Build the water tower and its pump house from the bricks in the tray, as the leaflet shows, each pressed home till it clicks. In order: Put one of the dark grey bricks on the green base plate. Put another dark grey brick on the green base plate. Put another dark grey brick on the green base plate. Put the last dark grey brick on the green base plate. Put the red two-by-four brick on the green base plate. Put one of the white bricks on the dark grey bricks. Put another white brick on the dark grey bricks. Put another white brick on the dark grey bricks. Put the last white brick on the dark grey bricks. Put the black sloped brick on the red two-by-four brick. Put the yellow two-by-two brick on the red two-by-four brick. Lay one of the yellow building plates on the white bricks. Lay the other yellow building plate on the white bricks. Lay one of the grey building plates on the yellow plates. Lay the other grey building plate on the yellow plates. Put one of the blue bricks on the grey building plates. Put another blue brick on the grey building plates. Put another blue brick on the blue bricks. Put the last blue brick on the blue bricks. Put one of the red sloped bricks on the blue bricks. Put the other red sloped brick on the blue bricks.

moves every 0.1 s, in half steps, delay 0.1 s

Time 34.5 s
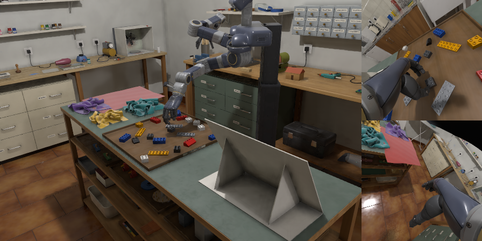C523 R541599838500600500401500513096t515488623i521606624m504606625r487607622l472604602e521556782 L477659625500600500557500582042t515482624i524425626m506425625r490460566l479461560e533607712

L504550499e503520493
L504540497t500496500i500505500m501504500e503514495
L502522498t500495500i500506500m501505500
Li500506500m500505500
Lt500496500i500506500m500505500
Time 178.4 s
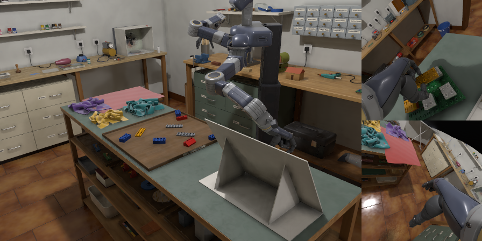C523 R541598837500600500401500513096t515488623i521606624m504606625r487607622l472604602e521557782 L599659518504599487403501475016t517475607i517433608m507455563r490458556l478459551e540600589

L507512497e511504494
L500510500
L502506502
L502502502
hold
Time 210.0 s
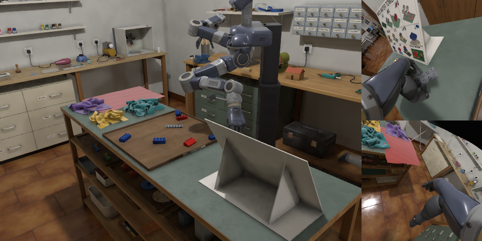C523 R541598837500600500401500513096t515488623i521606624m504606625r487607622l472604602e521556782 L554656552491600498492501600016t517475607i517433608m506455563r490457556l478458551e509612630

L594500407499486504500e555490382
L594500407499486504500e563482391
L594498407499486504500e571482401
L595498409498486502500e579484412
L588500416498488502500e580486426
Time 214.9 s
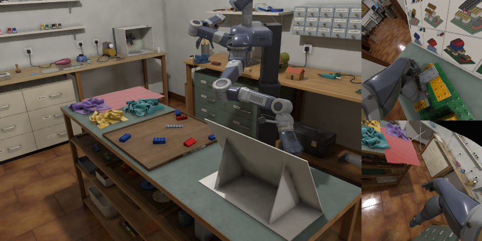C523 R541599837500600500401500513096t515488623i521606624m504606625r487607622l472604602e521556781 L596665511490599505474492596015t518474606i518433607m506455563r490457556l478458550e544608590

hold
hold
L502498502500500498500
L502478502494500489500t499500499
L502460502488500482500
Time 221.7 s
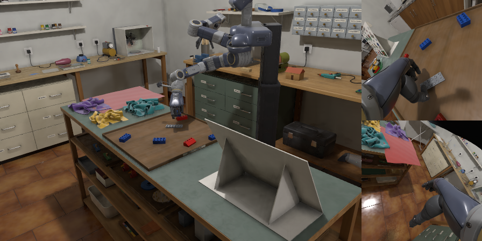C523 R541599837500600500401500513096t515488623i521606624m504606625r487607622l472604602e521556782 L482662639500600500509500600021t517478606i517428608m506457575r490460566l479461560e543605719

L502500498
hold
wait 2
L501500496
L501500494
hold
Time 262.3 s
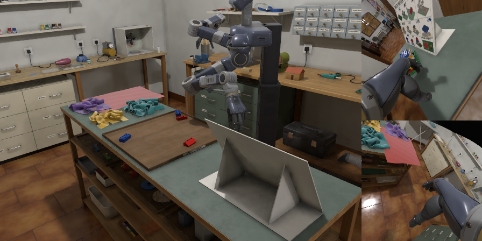C523 R541599837500600500401500513096t515488623i521606624m504606625r487607622l472604602e521556782 L551648579501600497477503597072t515497624i524409626m506409625r490460566l479461560e511620674

L432500613
L432502613504502499500
L432502613504502499500
L432500613502504500500
L430500613502504500500
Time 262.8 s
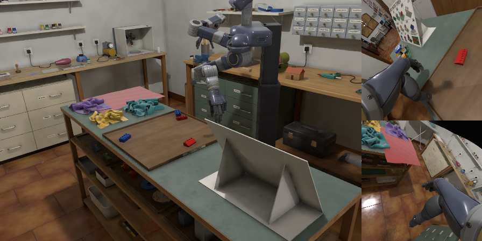C523 R541599838500600500401500513096t515488623i521606624m504606625r487607622l472604602e521556782 L532648610500600498480502598072t515497624i524409626m506409625r490460566l479461560e539610715

L428502613
L428502613502502502500
L430500613502504502500
L430500613e550480515
L428500613504502499500
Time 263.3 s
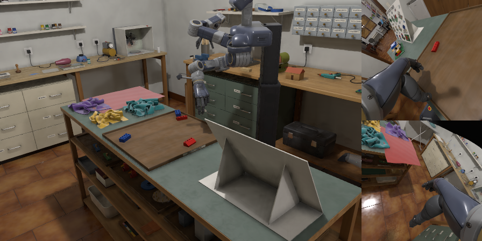C523 R541599837500600500401500513096t515488623i521606624m504606625r487607622l472604602e521556781 L513648641500600498482502598072t515497624i524409626m506409625r490460566l479461560e563605725

L428500613
L429502611502504500500e501486504
L431504611e491484504
L434510606502502502500e478488500
L447528585502502502500e477500496
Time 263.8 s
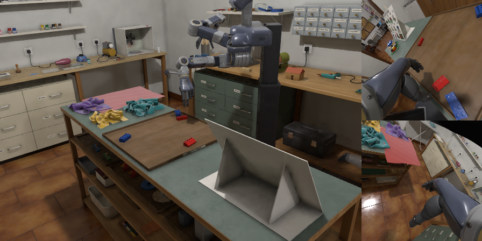C523 R541599837500600500401500513096t515488623i521606624m504606625r487607622l472604602e521556781 L494649672500600499484501599072t515497624i524409626m506409625r490460566l479461560e563602726

L461542562e478508494
L478546535
L492536512
L498520502
L502506500
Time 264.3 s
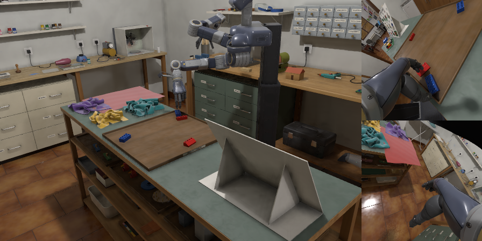C523 R541599837500600500401500513096t515488623i521606624m504606625r487607622l472604602e521556781 L486658684500600499485501599072t515497624i524409626m506409625r490460566l479461560e560605725

hold
L502500498
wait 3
L501498496
hold
hold
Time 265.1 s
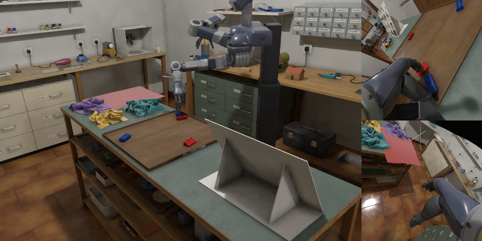C523 R541599837500600500401500513096t515488623i521606624m504606625r487607622l472604602e521556781 L486659684500600500485500599072t515497624i524409626m506409625r490460566l479461560e560605725

L502500498
hold
L502514498
L502536498
L502548498
L502546498502502500500e497514494
L502534498t500495500i500504500m500505500
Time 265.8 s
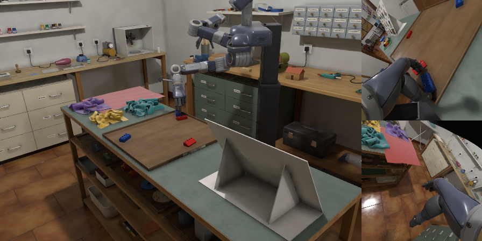C523 R541599837500600500401500513096t515488623i521606624m504606625r487607622l472604602e521556781 L486667684500600500485500599072t515497624i524409626m506409625r490460566l479461560e560609723

L502514498500500500500
Lt500495500i500504500m500505500
Lt499495500i500505500m500505500
Lt499495500m500505500
Lt499500500i500505500m500500499
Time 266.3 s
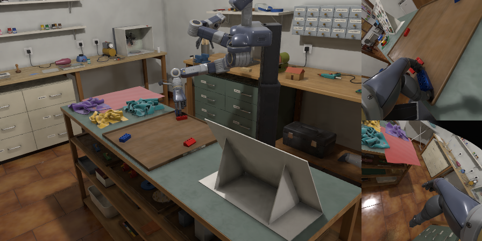C523 R541599838500600500401500513096t515488623i521606624m504606625r487607622l472604602e521556782 L486670684500600500486500599061t515492624i524415625m506416626r490460566l479461560e560610723

Lt501494500i500502500m500502499l500500499
Lt501482499i499507500m500508499r500499498l500500498
Lt502471496i499512499m500513498r500500497l501500497
Lt502470495i499514499m500514498r500500497
L502482498t502470494i499515498m500516497r500500497l501499497
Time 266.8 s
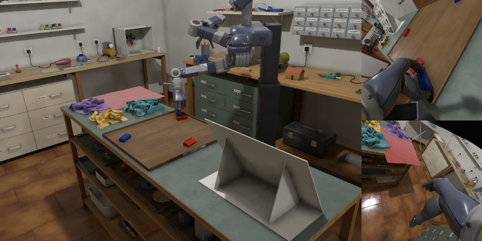C523 R541599838500600500401500513096t515488623i521606624m504606625r487607622l472604602e521556781 L486669684500600500486500599058t515489624i524416626m507416625r490460563l479461557e560610723

L502454498i499516498r500500497
L504422491500494500500m499516497r500500497l500500498e494464511
L507396482500486500500r500500497l500500498e480448512
L512396453500478500500e473452507
L518420413500476500500r500499497l500499498e463468499
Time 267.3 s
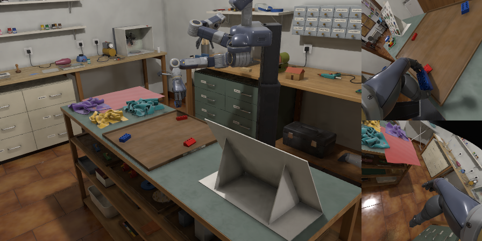C523 R541599838500600500401500513096t515488623i521606624m504606625r487607622l472604602e521556782 L487648679500600500476500597058t515489624i524417625m506416625r490460559l479460554e557600726

L525452383500474500500e456484492
L528478369500472500500e442494482
L530494366500472500500r499499499l500499499e432502474
L531500364500472500500e422502466
L532502366500470500500e414502455
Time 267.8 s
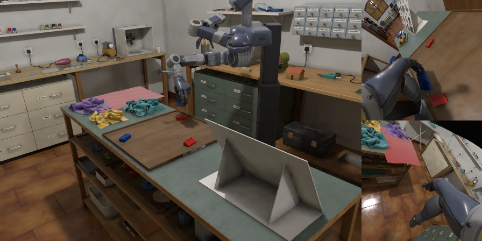C523 R541599837500600500401500513096t515488623i521606624m504606625r487607622l472604602e521556782 L494642645500600501452499588058t515489624i524417625m506416625r490459557l478459552e541598720

L532500366498468500500r500499499l500499499e407504440
L534500365498468500500e407504430
L538500367498468500500e409502417
L544500368500468500500e413500406
L551500370500468500500e422500397
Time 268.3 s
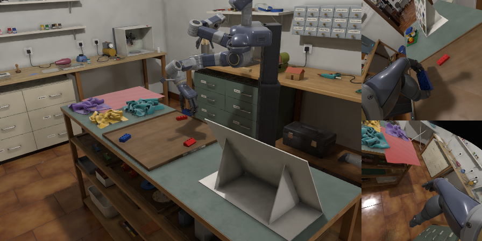C523 R541599837500600500401500513096t515488623i521606624m504606625r487607622l472604602e521556782 L504642609500600501428499569058t515489624i524417625m506416625r490458556l478458551e515598699

L556500374498466500500e433500391
L562500376498466500500e443500380
L571500381498466500500e454496374
L578500384498466500500e466492374
L583500389500468500500
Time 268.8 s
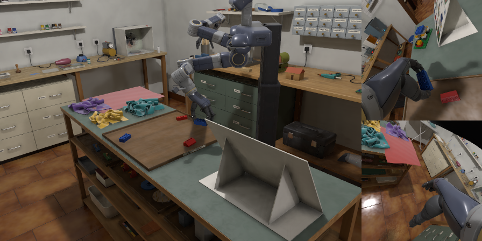C523 R541599837500600500401500513096t515488623i521606624m504606625r487607622l472604602e521556782 L521642576500600501410500543058t515489624i524417625m506416625r490458556l478458551e501596666

L588500394500468500500
L593500399498468500500e508500368
L598500404498468500500e519494374
L603498409498468500500e532494376
L608498413498468500500e546494375
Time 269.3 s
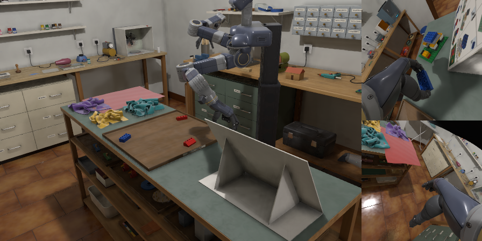C523 R541598837500600500401500513096t515488623i521606624m504606625r487607622l472604602e521556782 L546643548500600501401500514058t515489624i524417625m506416625r490458556l478458551e504595629

L610498416498470500500e559494379
L611498418500472500500e572490385
L611500418500474498500e585490390
L611500418498474498500e602490393
L607500421498476500500e616488405
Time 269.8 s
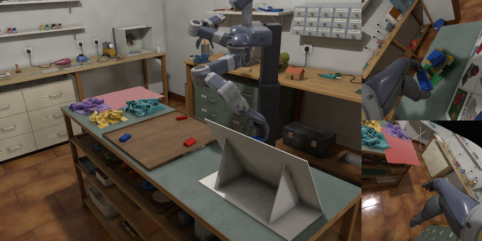C523 R541598837500600500401500513096t515488623i521606624m504606625r487607622l472604602e521556782 L576643525501600501401501487058t515489624i524417625m506416625r490458556l478458551e526592597

L599502429498478500500e627484417
L579506442498484500500
L555514459498490502500
L532520478498494502500
L513520492498498500500
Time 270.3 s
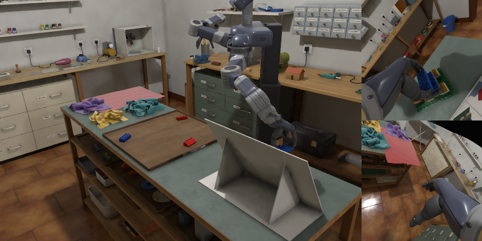C523 R541598837500600500401500513096t515488623i521606624m504606625r487607622l472604602e521556782 L595646511500600501404500473058t515489624i524417625m506416625r490458556l478458551e556590582

L502520500
L502516502
L502510502
hold
hold
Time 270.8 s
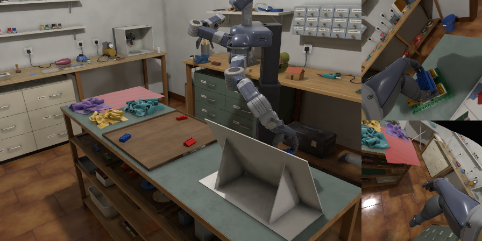C523 R541598837500600500401500513096t515488623i521606624m504606625r487607622l472604602e521556781 L594650511500600500404500474058t515489624i524417625m506416625r490458556l478458551e557592582

hold
hold
L502498502
hold
L505496505
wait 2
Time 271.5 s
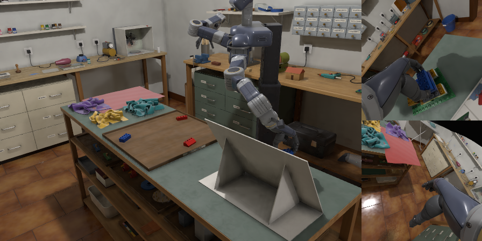C523 R541598837500600500401500513096t515488623i521606624m504606625r487607622l472604602e521556781 L595649512500600500404500474058t515489624i524417625m506416625r490458556l478458551e556592582

hold
L502502502
L502506502
L502508502
L502508502
L502508502
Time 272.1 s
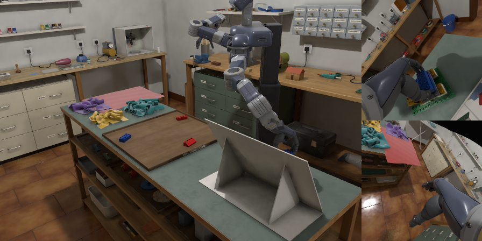C523 R541598837500600500401500513096t515488623i521606624m504606625r487607622l472604602e521556781 L595651512500600500404500474058t515489624i524417625m506416625r490458556l478458551e556593582

L502510502
hold
hold
hold
L502510502499500506500t502467493i498516498m500516497r500499500
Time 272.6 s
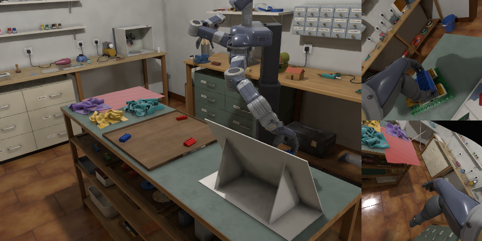C523 R541599837500600500401500513096t515488623i521606624m504606625r487607622l472604602e521556781 L595651512500600500404500474058t515490624i524417625m506417625r490458556l478458551e557593582

L505514503498500511500t502465492i498517498m500517496
L502518502498500509500t502464492m500517497
L502522502501500504500
L498524502504500497500
L498528500504500491500
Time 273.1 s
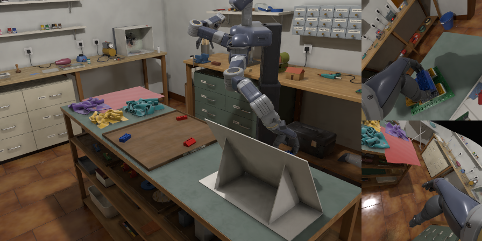C523 R541599838500600500401500513096t515488623i521606624m504606625r487607622l472604602e521556782 L595652512497600499403497474057t515490624i524417625m507417625r490457556l478458551e556594582

L496530501504500491500
L498528500505500493500
L498528500
hold
L500528500502500500500
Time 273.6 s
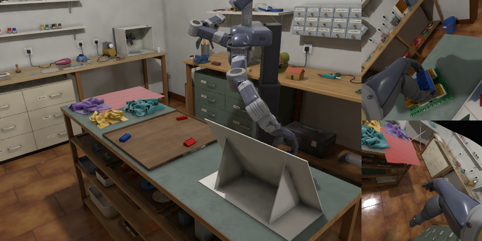C523 R541599838500600500401500513096t515488623i521606624m504606625r487607622l472604602e521556782 L595653512503600500404503474057t515489624i523417625m507417625r490457556l478458551e559594581

hold
hold
L500514502
L500502502t502474496i499512499m499513498
L500502500t500491500i500504500m500504500
Lt500501500i500499500m500499500
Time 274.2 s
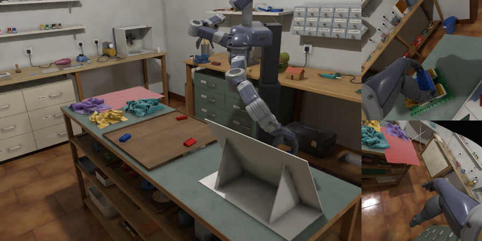C523 R541598837500600500401500513096t515488623i521606624m504606625r487607622l472604602e521556781 L595652511503600501404503474058t515489624i523417625m506417625r490457556l478458551e558594582

L500502502t500502500i500498500m500498500
Lt500503500i500497500m500497500
Lt500504500i500496500m500496500
Lt500507500i500494500m500494500r500502503l501502502
L500498502t500504500i500497500m500497500r500503504l500501503
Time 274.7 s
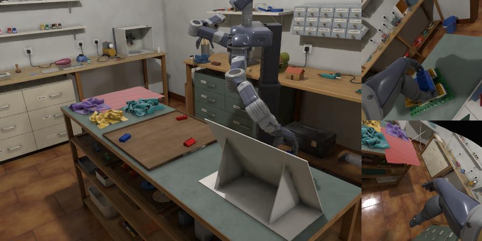C523 R541598837500600500401500513096t515488623i521606624m504606625r487607622l472604602e521556781 L595653511504600501404504474067t515494624i524412625m506412625r490457556l478458551e558595582

Lr500502506l501502506
Lt500499500l500501504
L502494502
L502470502r500500502l500500502
L498440502500504500500t500501500i500499500m500498500r500500502
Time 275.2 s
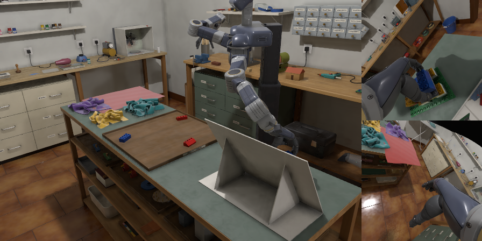C523 R541598837500600500401500513096t515488623i521606624m504606625r487607622l472604602e521556781 L594652512504600501404504474072t515497624i524410625m506410625r490460563l478460557e557594582

L477416508500514500500r500500502e432462515
L451406519500522500500r500500502l500500501e404460528
L416428532502528500500i500499500l500500501
L391460539502532500500
L378486541500534500500e392506575
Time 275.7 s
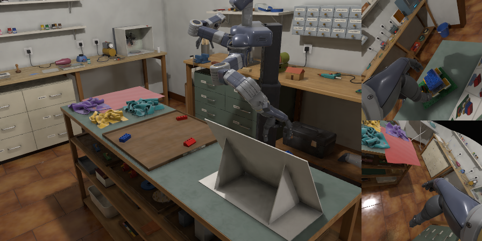C523 R541598837500600500401500513096t515488623i521606624m504606625r487607622l472604602e521556781 L580632516503600501400503492074t515498624i524409625m506408625r490460566l478460559e531587592

L378496541500534498500l501501501e404506583
L378500541502536498500e420508582
L376498544502538500500e432506580
L376498544502538502500e441502586
L376500546502540502500e450504583
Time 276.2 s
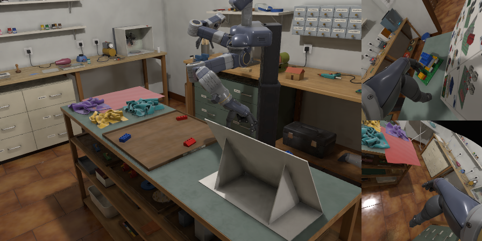C523 R541598837500600500401500513096t515488623i521606624m504606625r487607622l472604602e521556782 L542631528504600500405504530075t515498624i524408625m506408625r490460566l479461560e510589615

L379498547500542500500e457502583
L379498549500542500500e464500580
L380500553502542502500e472500579
L382500557502542502500e478500577
L385498558500542500500e483500572
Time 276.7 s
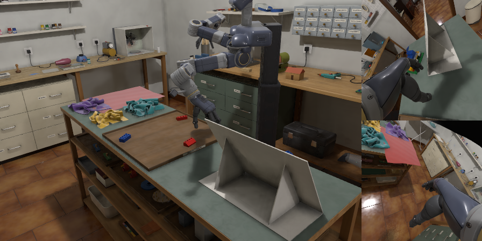C523 R541598837500600500401500513096t515488623i521606624m504606625r487607622l472604602e521556782 L509631542504600500424503565075t515498624i524408625m506408625r490460566l479461560e501589637

L383498561500542502500e489500571
L386500564502542502500e492496567
L389500568502544502500e495498562
L389498570500544502500e497494558
L392498573500542502500e500496553
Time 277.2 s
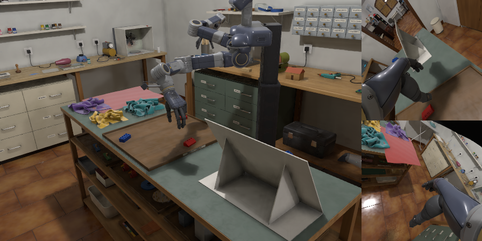C523 R541598837500600500401500513096t515488623i521606624m504606625r487607622l472604602e521556782 L480631558503600499452502588075t515498624i524408625m506408625r490460566l479461560e499588655

L394498577502542502500e503496548
L394498577502542502500e503494538
L397500578500540502500e502492532
L397500580500540502500
L397498580502540502500
